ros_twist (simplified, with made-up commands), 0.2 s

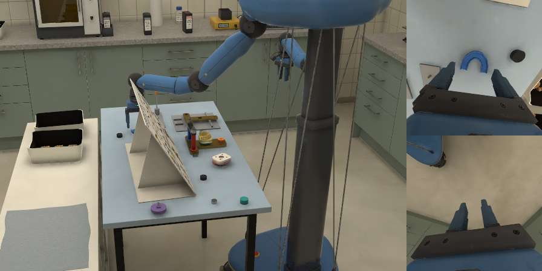R 600 -308 107, 0 0 -100, 94 34 0, 33. L 484 597 37, -1 1 -100, 26 97 0, 85. Base. Camera -1749 1313 1065, 82 -39 -42, -43 -90 0

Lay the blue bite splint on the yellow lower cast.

right_twist: {linear: {x: 0.000, y: 0.000, z: 0.000}, angular: {x: 0.00, y: 0.00, z: 0.00}}
right_gripper: {position: 0.033}
left_twist: {linear: {x: 0.003, y: 0.002, z: -0.071}, angular: {x: 0.00, y: 0.00, z: 0.00}}
left_gripper: {position: 0.085}
cmd_vel: {linear: {x: 0.000, y: 0.000}, angular: {z: 0.00}}
